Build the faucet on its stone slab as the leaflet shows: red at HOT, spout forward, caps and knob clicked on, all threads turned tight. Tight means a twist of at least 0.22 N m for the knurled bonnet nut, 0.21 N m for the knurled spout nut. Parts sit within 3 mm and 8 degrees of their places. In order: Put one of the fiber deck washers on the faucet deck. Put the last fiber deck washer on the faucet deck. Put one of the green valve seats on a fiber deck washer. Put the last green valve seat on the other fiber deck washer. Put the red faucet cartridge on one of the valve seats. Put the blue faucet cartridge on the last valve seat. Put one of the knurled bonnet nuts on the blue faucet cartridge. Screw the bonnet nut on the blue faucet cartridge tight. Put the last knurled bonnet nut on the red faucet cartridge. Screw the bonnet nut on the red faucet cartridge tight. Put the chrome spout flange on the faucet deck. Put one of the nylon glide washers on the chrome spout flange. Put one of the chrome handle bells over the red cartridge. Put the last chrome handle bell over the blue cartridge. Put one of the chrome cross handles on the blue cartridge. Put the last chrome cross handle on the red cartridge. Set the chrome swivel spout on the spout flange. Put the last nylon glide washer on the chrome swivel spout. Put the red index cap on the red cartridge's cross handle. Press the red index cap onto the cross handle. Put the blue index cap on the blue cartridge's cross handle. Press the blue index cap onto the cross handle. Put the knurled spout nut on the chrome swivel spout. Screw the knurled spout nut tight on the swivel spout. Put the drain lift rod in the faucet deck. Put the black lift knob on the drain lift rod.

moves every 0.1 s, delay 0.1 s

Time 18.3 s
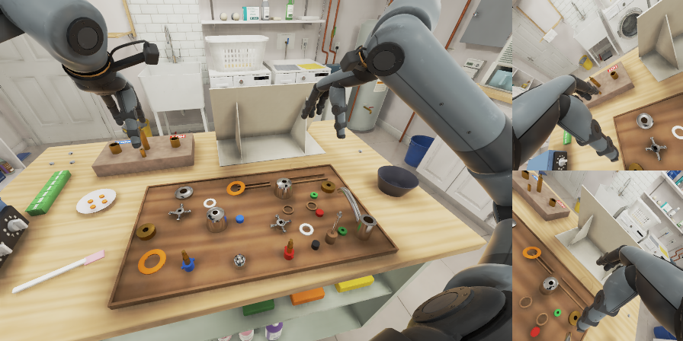C538 R542552365500600499459501591096t517487622i529606624m506607625r482607621e608559299 L437549352500600500541500409096t517513622i529394623m506393625r482393621e395523259 E476538

hold
R500498500 L500498500
R500494500e500494500 L500494500e500494500
R500489500e500489500 L500489500e500488500
R500484499e500484500 L500484499e500483500
R500479499e500480500 L500479499e500481500
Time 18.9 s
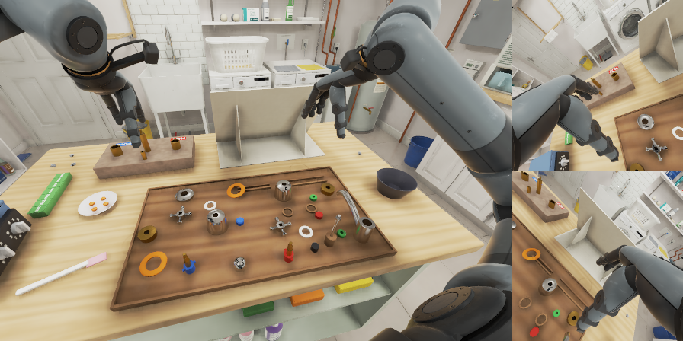C538 R542552365500600499459501591096t517487622i529606624m506607625r482607621e608560299 L437549352500600500541500409096t517513622i529394623m506393625r482393621e395524259 E476538

R500475499e500476501 L500474499e501478500
R500476500e500477501 L500476500e501478500
R500479500e500479501 L500479500e500480500
R500479500e500480500 L500480500e500480500
R500479500e500480500 L500480500e500480500
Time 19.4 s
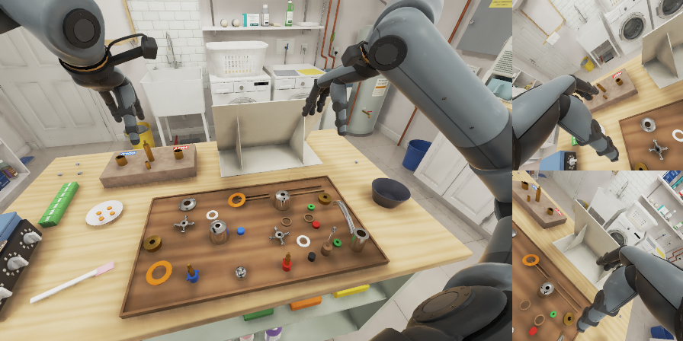C538 R542551365500600499459501591096t517487622i529606624m506607625r482607621e608559299 L437547352500600500541500409096t517513622i529394623m506393625r482393621e396523259 E476538

R500480500e500480500 L500480500e500480500
R500480500e500480500 L500480500e500480500
R500481500e500481500 L500481500e500480500
R500480500e500480500 L500480500e500480500
R500481500e500481500 L500480500e500481500
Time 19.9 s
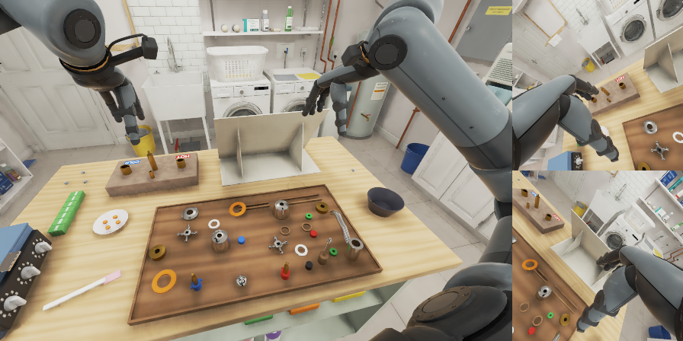C538 R542551365500600499459501591096t517487622i529606624m506607625r482607621e608558299 L437547352500600500541500409096t517513622i529394623m506393625r482393621e396522259 E476538

R500481499e500482500 L500481499e500482500
R500482499e500482500 L500483499e499482500
R500480500e500480500 L500480500e500480500
R500480500e500480500 L500479500e500480500
R500480500e500480500 L500481500e500480500
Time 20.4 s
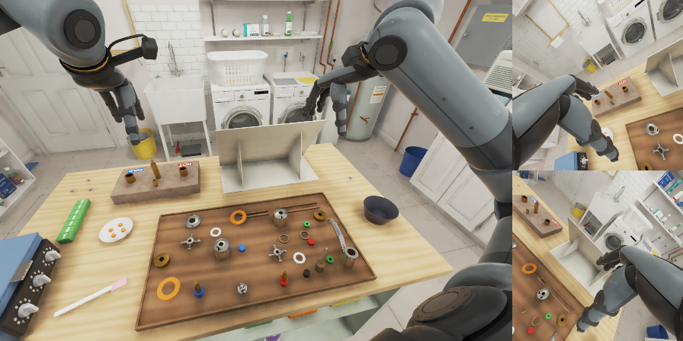C538 R542551365500600499459501591096t517487622i529606624m506607625r482607621e608559299 L437547352500600500541500409096t517513622i529394623m506393625r482393621e396523259 E476538

R500480500e500480500 L500481500e500480500
R500480500e500480500 L500480500e500480500
R500480500e500480500 L500479500e500480500
R500482499e500482500 L500482499e499481500
R500487499e501485499 L500487499e498483499
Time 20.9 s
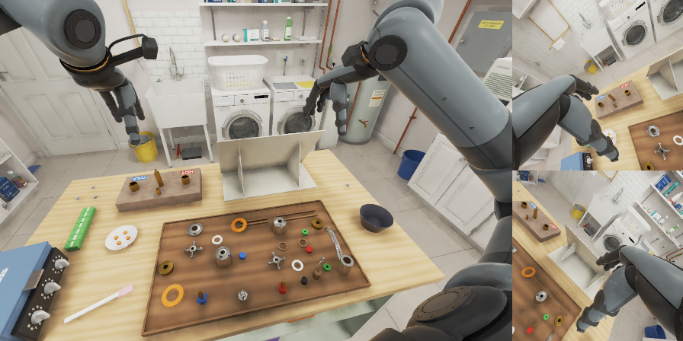C538 R542551365500600499459501591096t517487622i529606624m506607625r482607621e608558299 L437548352500600500541500409096t517513622i529394623m506393625r482393621e395523259 E476538

R499492500 L500492500e499488499
L500497500e500496500
R500500500
hold
R500499500
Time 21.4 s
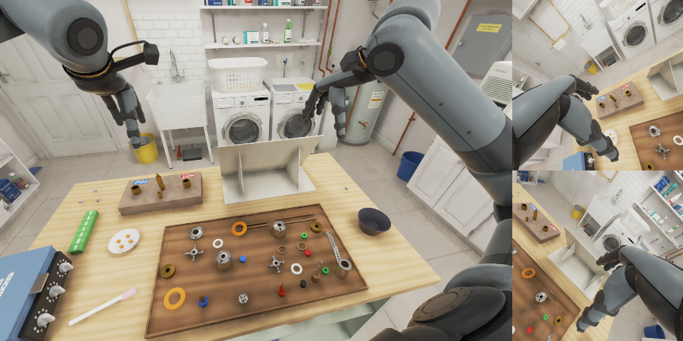C538 R542553365500600499459501591096t517487622i529606624m506607625r482607621e609559298 L437549352500600500541500409096t517513622i529394623m506393625r482393621e395523259 E476538

hold
B500500501
B500500506
B500500513
B500500522
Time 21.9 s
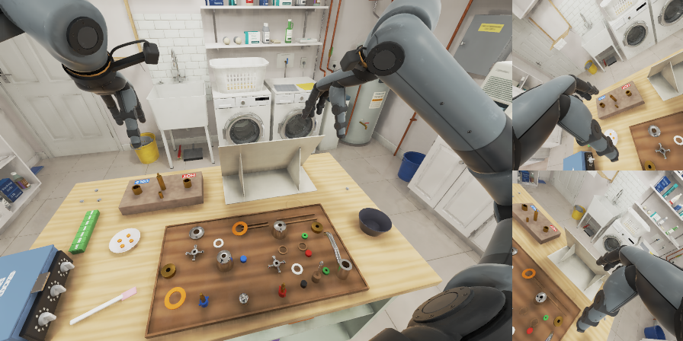C538 R542552365500600499459501591096t517487622i529606624m506607625r482607621e608559299 L437549352500600500541500409096t517513622i529394623m506393625r482393621e395523259 E476538

L498500499 B500500530
B500500537
R498499499 B500500544
R498499500 B500500550
L499500500 B500500556
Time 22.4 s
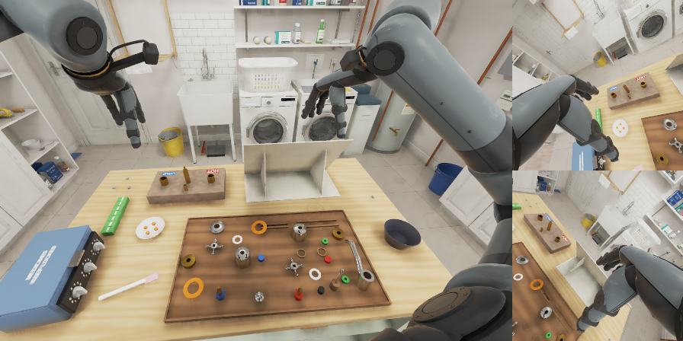C538 R542552365500600499459501591096t517487622i529606624m506607625r482607621e608559299 L437549352500600500541500409096t517513622i529394623m506393625r482393621e395523259 E476538

B500500561
R499500499 L498499499 B500500566
B500500571
B500500575
B500500578
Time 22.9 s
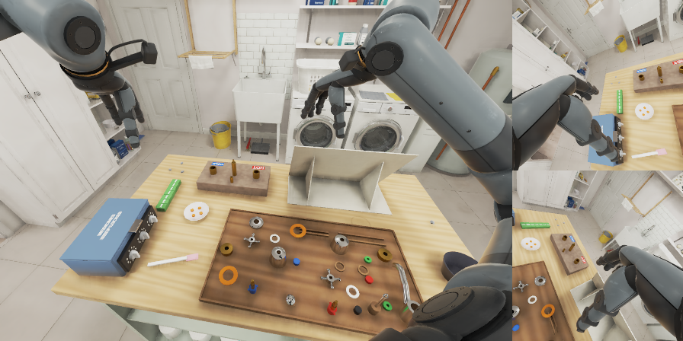C538 R541552365500600499459501591096t517487622i529606624m506607625r482607621e611559296 L437549352500600500541500409096t517513622i529394623m506393625r482393621e396523261 E476538

B500500581
L500500499 B500500584
B500500585
R499499499 B500500584
B500500584
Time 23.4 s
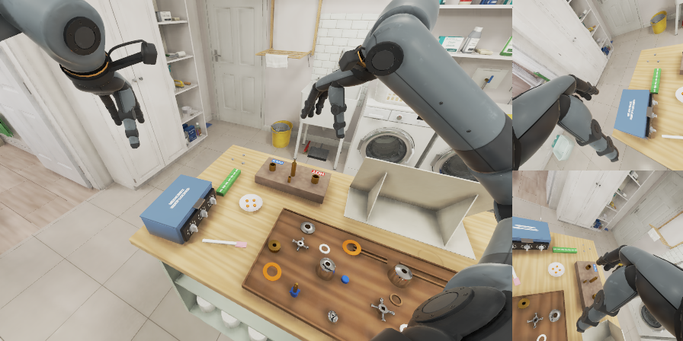C538 R541552365500600499459501591096t517487622i529606624m506607625r482607621e611559295 L437549351500600500541500409096t517513622i529394623m506393625r482393621e396523262 E476538

B500500583
B500500582
B500500579
B500500575
B500500571
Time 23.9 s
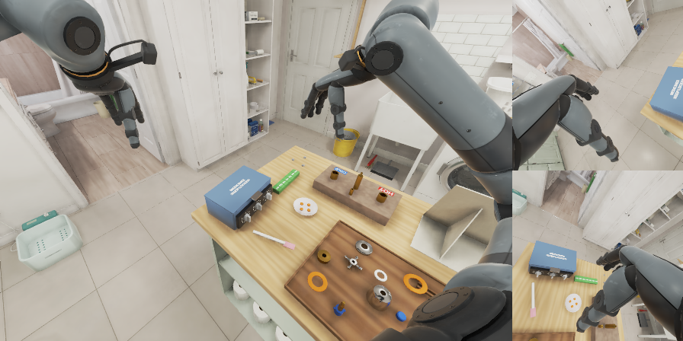C538 R541552365500600499459501591096t517487622i529606623m506607625r482607621e611558296 L437549351500600500541500409096t517513622i529394623m506393625r482393621e396523261 E476538

B500500567
R501500500 B500500562
L501499500 B500500556
B500500549
R501500499 L502500500 B500500542
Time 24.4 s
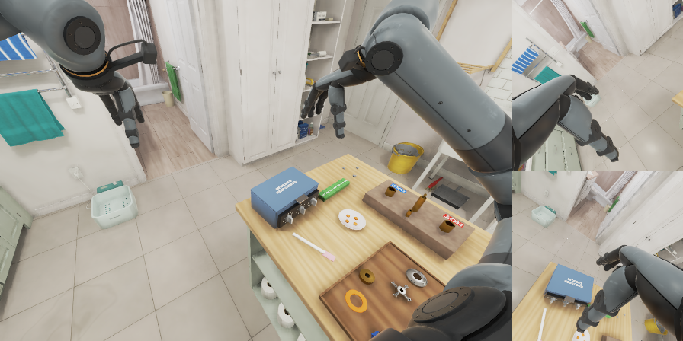C538 R541552365501600499459501591096t517487622i529606623m506607625r482607621e610558297 L437549352500600500541500409096t517513622i529394623m506393625r482393621e396523260 E476538

B500500535
B500500528
R502500500 B500500521
B500500513
R502500500 L502500501 B500500506
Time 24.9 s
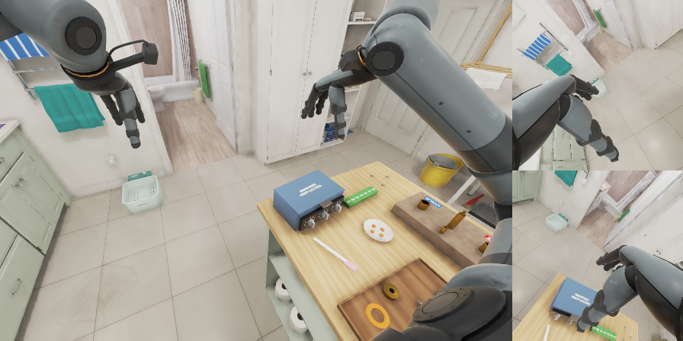C538 R542552365501600499459501591096t517487622i529606623m506607625r482607621e609559298 L437549352500600500541500409096t517513622i529394623m506393625r482393621e395523259 E476538

B504500501
L501499500 B512500499
B522500499
B532500499
B540500500
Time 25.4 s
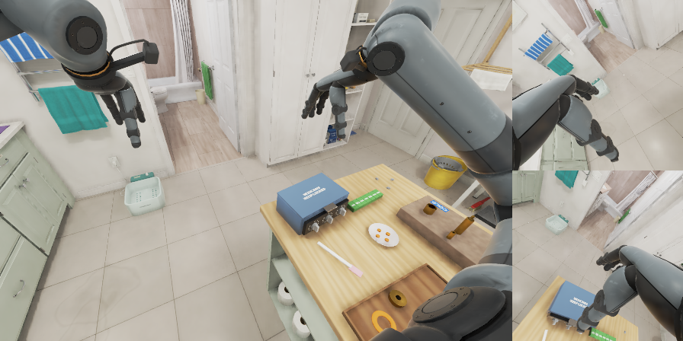C538 R542552365500600500459500591096t517487622i529606623m506607625r482607621e608559299 L437548352500600501541501409096t517513622i529394623m506393625r482393621e395523259 E476538

B547500500
B554500500
B559500499
B562500499
B564500500
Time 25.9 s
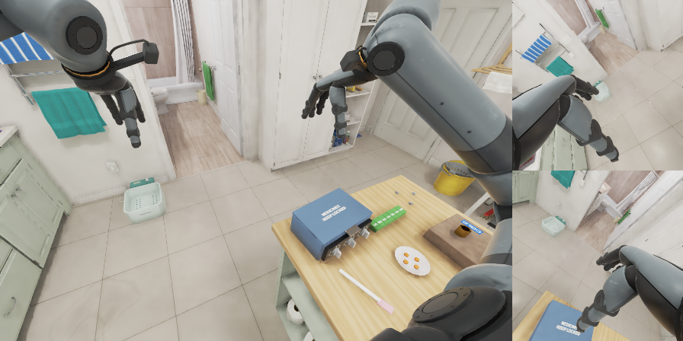C538 R542552365500600499459501591096t517487622i529606623m506607625r482607621e610559296 L437549352500600500541500409096t517513622i529394623m506393625r482393621e396523256 E476538

B565500500
B564500500
B562500500
B558500500
B552500499
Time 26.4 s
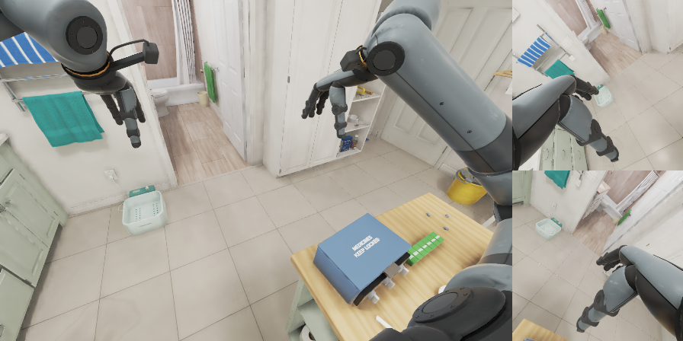C538 R542553365500600499459501591096t517487622i529606623m506607625r482607621e610559295 L437549352500600500541500409096t517513622i529394623m506393625r482393621e397523255 E476538

B546500499
B538500500
B529500500
B520500500
B511500500
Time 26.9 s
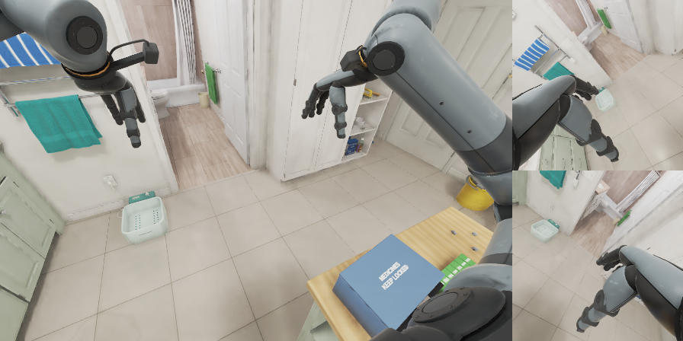C538 R542553365501600499459501591096t517487622i529606623m506607625r482607621e609559297 L437549352500600500541500409096t517513622i529394623m506393625r482393621e396523257 E476538

B504500498
B500500493
B499500485
B500500475
R501500501 L502501502 B500500467
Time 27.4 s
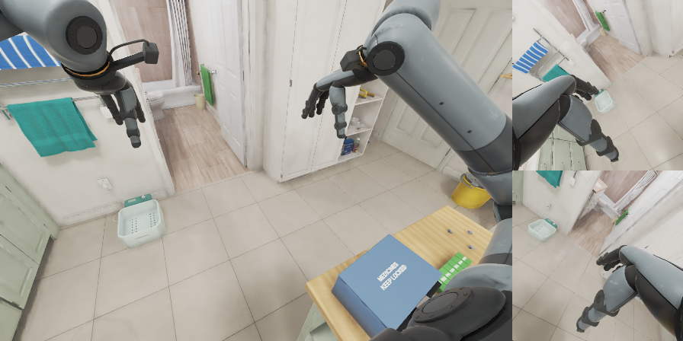C538 R542552365501600499459501591096t517487622i529606623m506607625r482607621e608559300 L437549352500600500541500409096t517513622i529394623m506393625r482393621e395523258 E476538

B500500460
R502500500 B500500454
B500500447
R501500498 B500500441
R501500499 L501499499 B500500436
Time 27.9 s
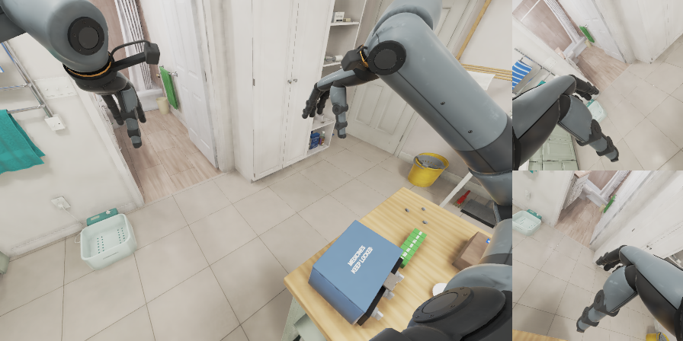C538 R542552365500600499459501591096t517487622i529606623m506607625r482607621e607559301 L438549352500600500541500409096t517513622i529394623m506393625r482393621e395523256 E476538

R501500500 B500500430
L501500501 B500500425
B500500422
B500500420
B500500418
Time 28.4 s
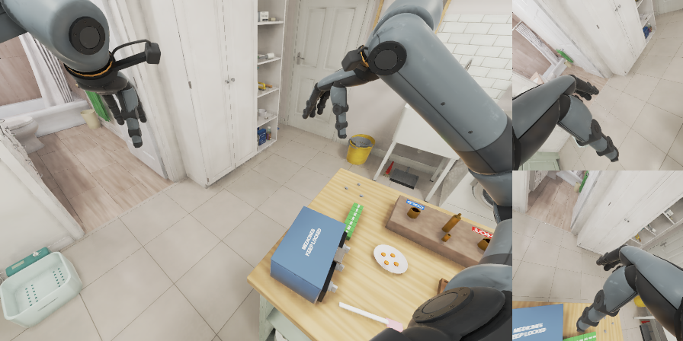C538 R542552365500600499459501591096t517487622i529606623m506607625r482607621e606559301 L438549352500600500541500409096t517513622i529394623m506393625r482393621e394523256 E476538

B500500416
B500500415
B500500416
R501500499 B500500417
B500500420
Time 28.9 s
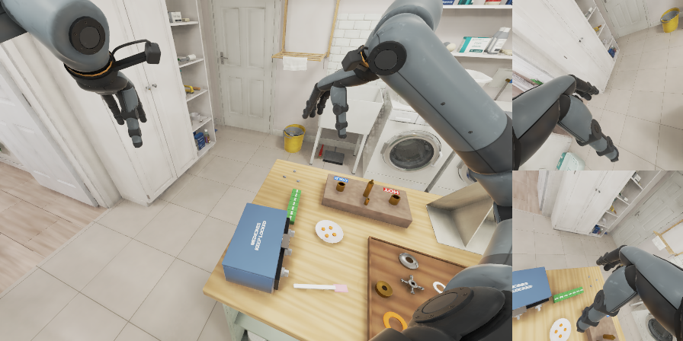C538 R542552365500600499459501591096t517487622i529606623m506607625r482607621e609559298 L438549352500600500541500409096t517513622i529394623m506393625r482393621e396523259 E476538

B500500423
R499499499 B500500427
B500500431
B500500436
R499500500 B500500441
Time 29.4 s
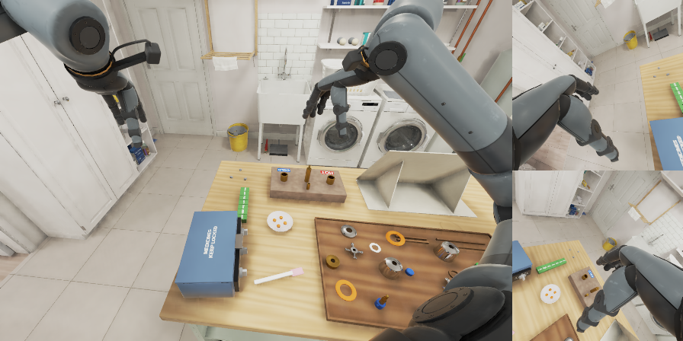C538 R542552365500600499459501591096t517487622i529606623m506607625r482607621e608559298 L438549352500600500541500409096t517513622i529394623m506393625r482393621e396523259 E476538

B500500448
L499500499 B500500455
B500500462
R498499499 B500500469
B500500478
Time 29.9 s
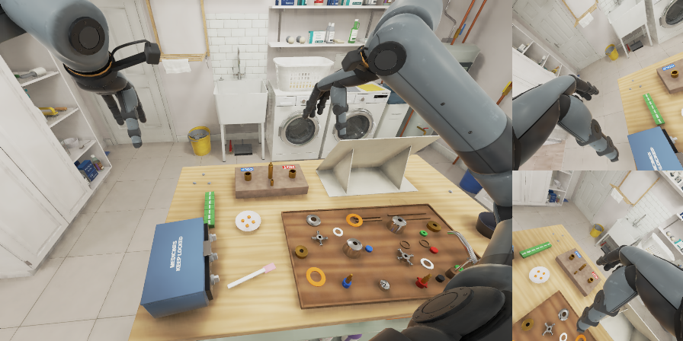C538 R542552365500600499459501591096t517487622i529606623m506607625r482607621e608559299 L438549352500600500541500409096t517513622i529394623m506393625r482393621e395523259 E476538

R498500500 L498500499 B500500486
R498500500 B500500494
hold
hold
hold
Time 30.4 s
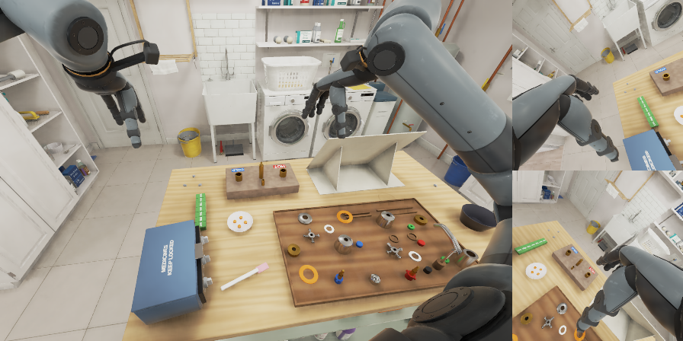C538 R542552365500600499459501591096t517487622i529606623m506607625r482607621e608559299 L437549352500600500541500409096t517513622i529394623m506393625r482393621e395523259 E476538

hold
hold
B503500500
B512500500
B525500500
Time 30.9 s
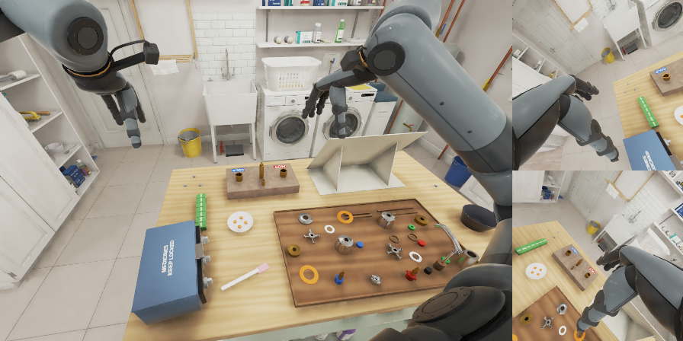C538 R542552365500600500459501591096t517487622i529606623m506607625r482607621e608559299 L437549352500600500541500409096t517513622i529394623m506393625r482393621e395523259 E476538

B531500499
B527500499
B514500500
hold
hold
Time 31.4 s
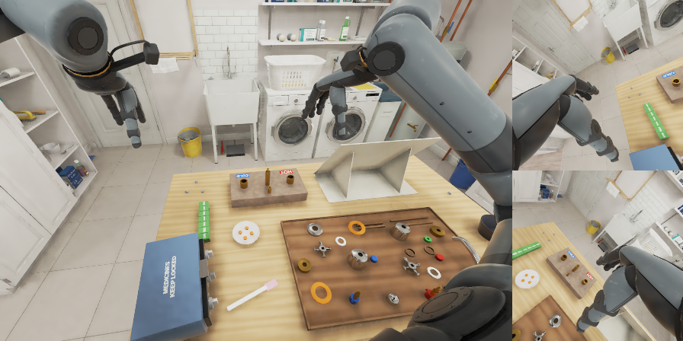C539 R542553364501600498459502591096t517487622i529606623m506607625r482607621e610559294 L438551351500600499541499409096t517513622i529394623m506393625r482393621e397523254 E476538

hold
hold
hold
hold
hold
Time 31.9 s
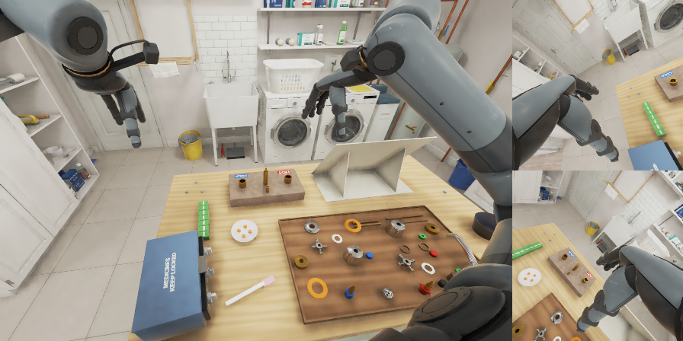C538 R542552365500600500459500591096t517487622i529606623m506607625r482607621e608559300 L437549352500600500541501409096t517513622i529394623m506393625r482393621e395523260 E476538

hold
hold
L502497494 E499501
R500500499 E487516
E466540
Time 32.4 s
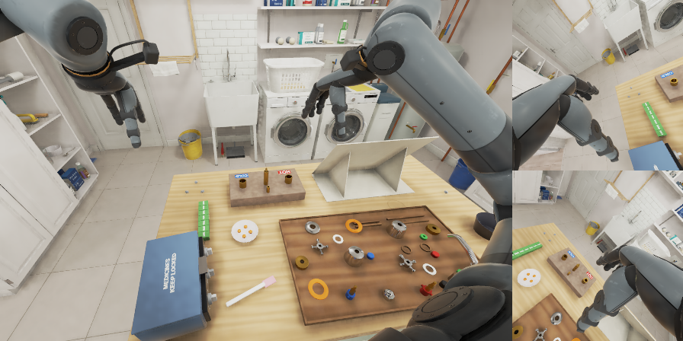C538 R541552365500600500459500591096t517487622i529606623m506607625r482607621e608559300 L437549352500600500541500409096t517513622i529394623m506393625r482393621e395523260 E475538

E446564
E440570
E453554
hold
hold
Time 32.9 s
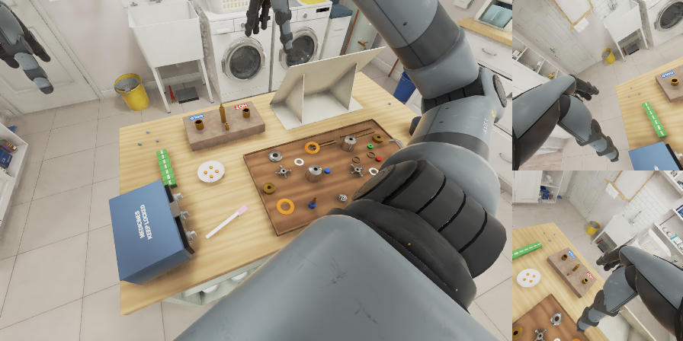C555 R505546375501600499437501577096t517487622i529606623m506607625r482607621e586553329 L407543335500600500563500422096t517513622i529394623m506393625r482393621e391517235 E460556

hold
hold
hold
hold
hold
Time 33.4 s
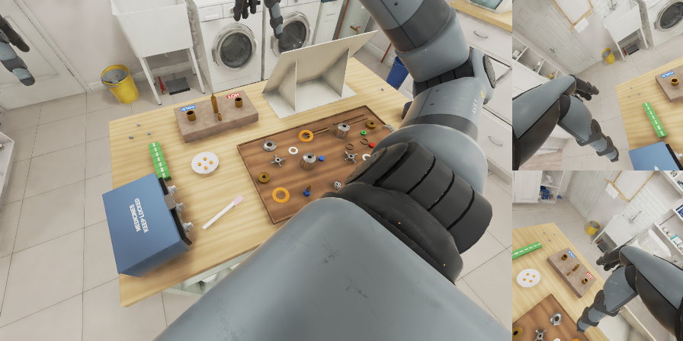C556 R503546375501600499436501576096t517487622i529606623m506607625r482607621e585553330 L406543334500600500564500423096t517513622i529394623m506393625r482393621e391517233 E460557

hold
Rr501487501
Rr503461495
Rr505439469
Rr504448452
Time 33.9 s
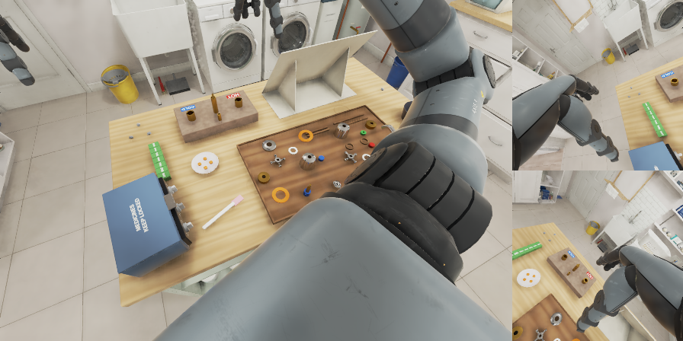C556 R503546375501600499436501577096t517487622i529606623m506607625r486567615e585553330 L406543334500600500564500423096t517513622i529394623m506393625r482393621e391517233 E460557

Rr501474452
Rr500494473
Rr500500491
Rr500500497
Rr500500499 L501501501500500499500
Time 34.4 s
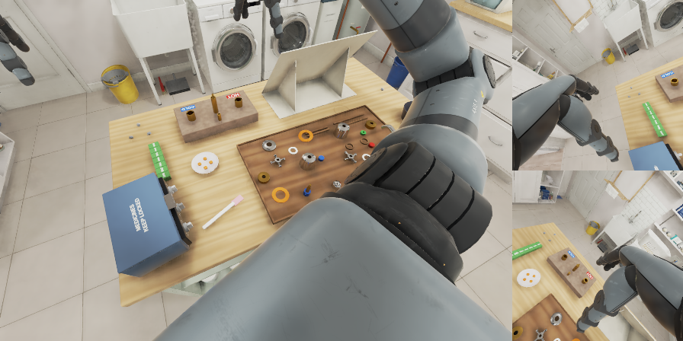C556 R503546375501600499436501577096t517487622i529606623m506607625r487540568e585553330 L406543334500600500564500423096t517513622i529394623m506393625r482393621e391517233 E460557

L505503502501500496500
L512506504501499492500
L519510507502498486500
L526513510503497480500e499510506
L532513512503496475500e499512507
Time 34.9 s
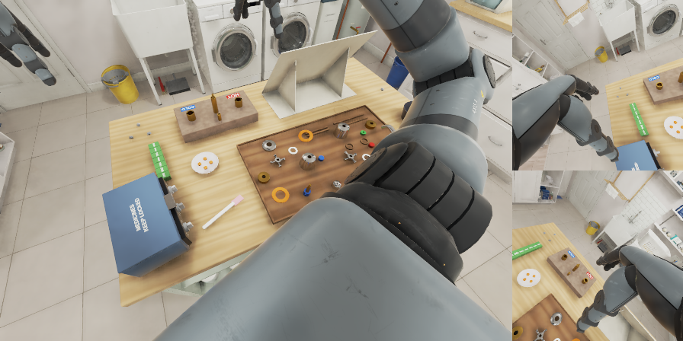C556 R503546375501600499436501576096t517487622i529606623m506607625r487540567e585553330 L415547337520598503565489425096t517513622i529394623m506393625r482393621e391520235 E460557

L538512513502494469500e499517509
L543509514501492463500e499522511
L544503516500489458500e499526511
L543496517498486453500e499529510
L538490519495483448500e500532510
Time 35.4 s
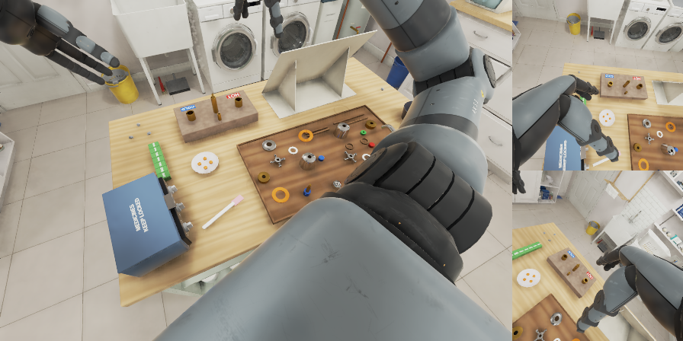C556 R503546375501600499436501577096t517487622i529606623m506607625r487540567e585553330 L437549345572568511556450434096t517513622i529394623m506393625r482393621e390529240 E460557

L531485523491480443500e501536509
L519482527486478439500e503537508
L504481531481476436500e505539507
L488483535477475434500e507541506
L472481538477474432500e507537504
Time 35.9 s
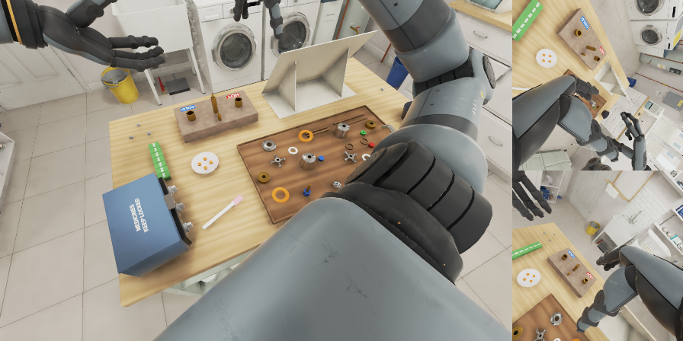C556 R503546375501600499436501576096t517487622i529606623m506607625r487540567e585553330 L448537360587476543490406467096t517513622i529394623m506393625r482393621e392547245 E460557

L455478539478473430500e508534503
L441483538478473429500e510532503
L432499534477475430500e511529502
L430522528475477431500e511528502
L435544522473480432500e511527501
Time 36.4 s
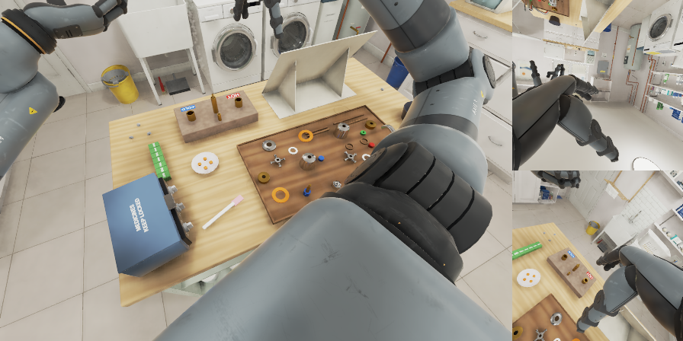C556 R503546375501600499436501577096t517487622i529606623m506607625r487540567e585553330 L417530382493450586409468474096t517513622i529394623m506393625r482393621e397564248 E460557

L446561516473482433500e512526500
L460572508473485437500e512524500
L477579501473488441500e513523500
L490577496475489446500e513521500
L502573493476490451500e512517500
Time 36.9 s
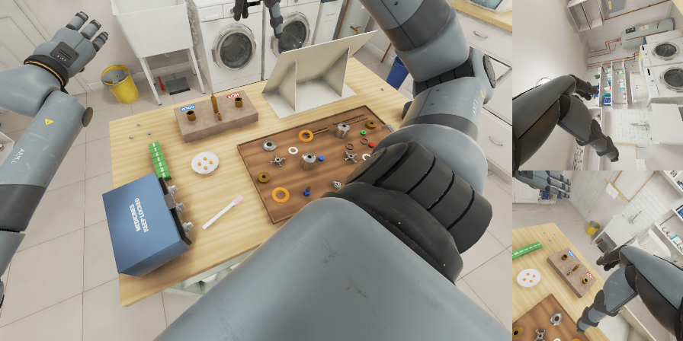C556 R503546375501600499436501577096t517487622i529606623m506607625r487540567e585553330 L393573388459544579441553439096t517513622i529394623m506393625r482393621e404579248 E460557

L511565490478492457500e510514500
L516554488480494463500e509512499
L518544487483496469500
L518532489486497476500
L514523492490498482500
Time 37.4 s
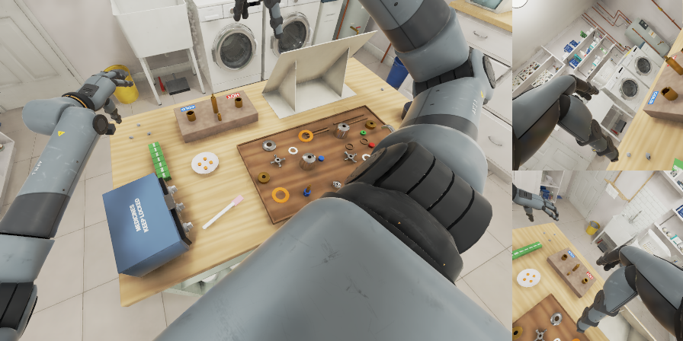C556 R503546375501600499436501576096t517487622i529606623m506607625r487540567e585553330 L401601381493583555483553417096t517513622i529394623m506393625r482393621e408585247 E460557

L510514495494499489500
L505507497497499495500
hold
hold
hold
hold
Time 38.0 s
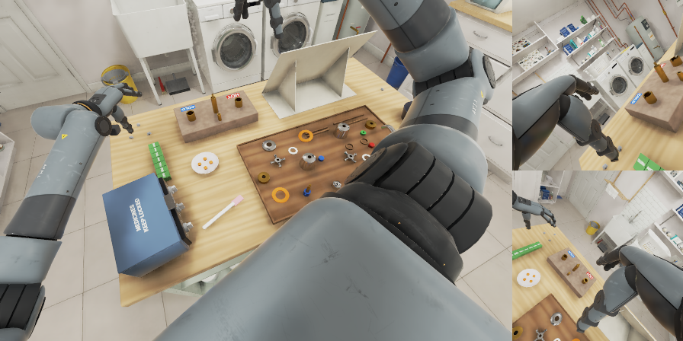C556 R503546375501600499436501576096t517487622i529606623m506607625r487540567e585553330 L405607379504588548492548413096t517513622i529394623m506393625r482393621e410587247 E460557

hold
L499499500
hold
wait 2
R502508494500494500500t500505502i499495501m500494500 L500514499499500500500t500495501i499505501m500506500r501506500
R505518488500488500500t500511502i499489501m500489500 L500527499t500489502i499511501m500511500r501511500
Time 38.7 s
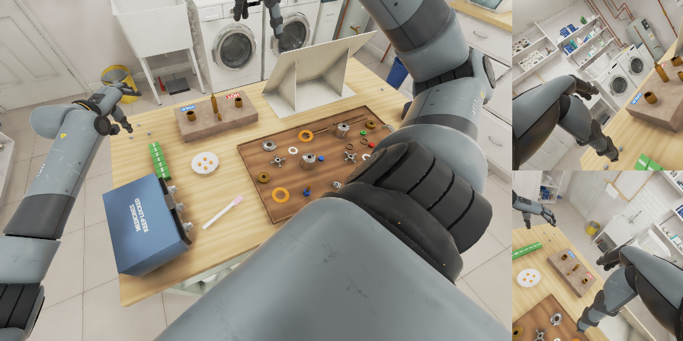C556 R503548374501600500433501574096t517488622i529605624m506606625r487540567e586555329 L405609379504588547492548412096t517512622i529395624m506394625r482394621e410587247 E460557

R508525485500484500500t500511502i499489501m500488500 L500530500i499511501m500512500r501512500
R509527483500482500500t500510500i499488500m500488500 L501524500t500488500i499512500m500512500r501512500
R508528481500481500500t500509500i500495500m500495500 L501515499t500489500i499512500m500512500r501512500
R507527481500481500500t500502500i500496500m500495500 Lt500490500i499512500m500512500r501512500
R507527481499480499500t500501500i500501500m500499500 Lt500488500i499512500m500512500r501512500
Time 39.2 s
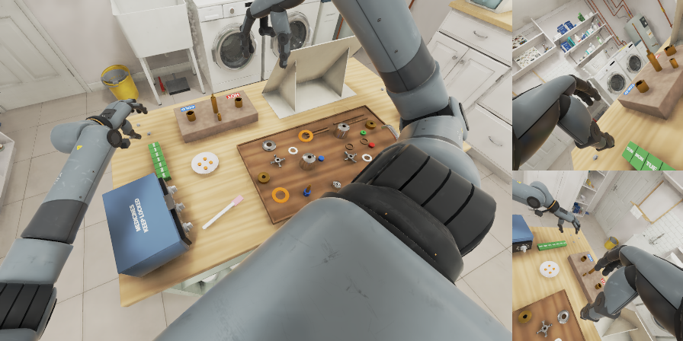C556 R507561366500600500414500551072t517503624i528590625m506592625r487540567e587571324 L405619379504588547492547412066t517495624i527413625m506412625r484412621e412589247 E460557

R508528481499480499500t500508500i500496500m500495500r500500499 Lt500488500i499512500m500512500r501512500
R508529481500481500500t500501500i500498500m500498500r500500499 Lt500490500i499511500m500512500r501511500
R508528482500481500500t500503500i500498500m500497500 Lt500491500i500505500m500505500r500505500
R508528482499481500500t500499500m500501500r500500501e507514480 Lt500498500i500503500m500505500r500504500
R507528481499481500500m500501500r500500501e514504479 Lt500497500m500502500
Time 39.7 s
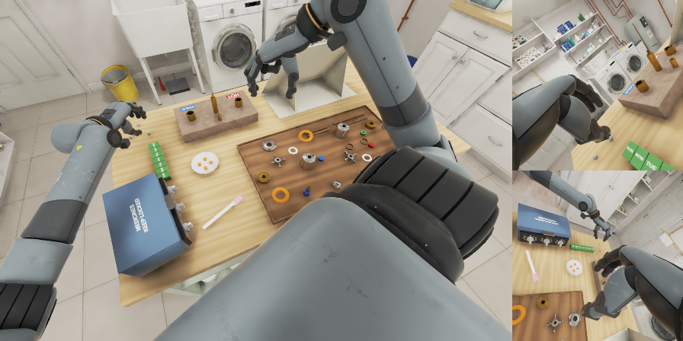C556 R512578355500600500401500513065t517506624i527588625m506588625r487540566e589586311 L405619379504588547492547412036t517480624i526428625m506427625r485427621e412589247 E460557

R507528481500481500500m500501500e512504480 Li500503500m500501500
R508528482500481499500 Lt500489498i499507499m500503499
R508528482500481499500e506506482 L500500500t500498500i500501500m500501500
R508528481500481500500e512497481 Li500498500
R508528481499481500500e512496484 Lm500499500
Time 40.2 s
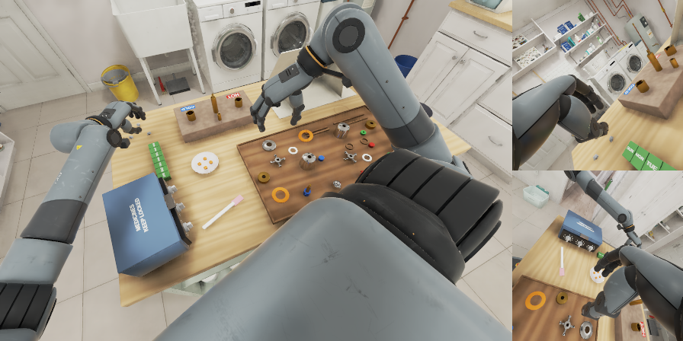C556 R516593344500600500403500477066t517506624i527588625m506589625r487540567e595588300 L405619379504588547492547412028t517476623i526431625m506430624r485429621e412589247 E460557

R508528481499481500500 Lm500499500
R507527482500481500500e506499488
R507529482500480500500e511489489
R508533482500481499500e511489490
R508538482500482500500
